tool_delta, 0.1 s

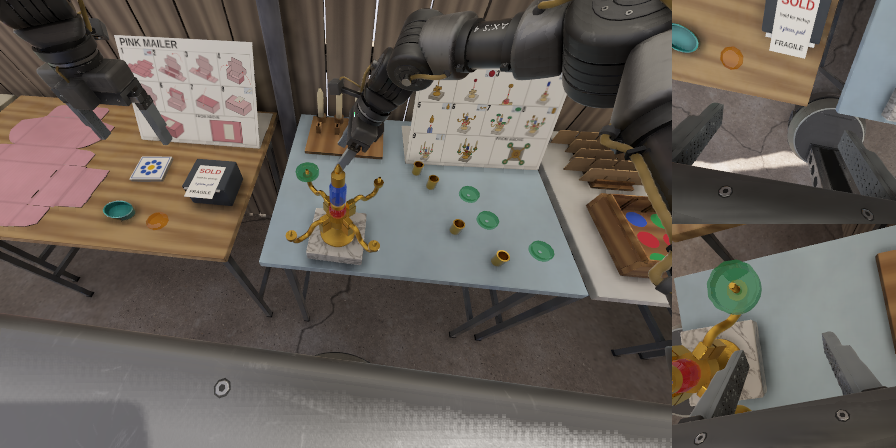R 15 453 495, -43 90 4, 9 -1 100, 71. L -366 321 402, 0 100 0, 99 0 -12, 110. Base. Camera 635, 0 84 54, 100 0 0

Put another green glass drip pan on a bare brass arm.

R436530489497500506500 L500500500 B500500500
